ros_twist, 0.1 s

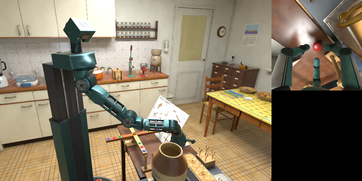R 615 222 842, 0 -1 -100, -44 -90 0, 48, tips 0 -32 153, 28 16 153, -28 16 153. Base. Camera 785 -685 1599, -44 83 -34, 88 47 0

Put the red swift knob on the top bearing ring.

twist: {linear: {x: 0.001, y: 0.000, z: -0.035}, angular: {x: 0.04, y: -0.01, z: 0.00}}
gripper: {position: 0.049}
thumb: {thumb_x: 0.000, thumb_y: 0.000, thumb_z: 0.000}
index: {index_x: 0.000, index_y: 0.000, index_z: 0.000}
middle: {middle_x: 0.000, middle_y: 0.000, middle_z: 0.000}
cmd_vel: {linear: {x: 0.000, y: 0.000}, angular: {z: 0.00}}
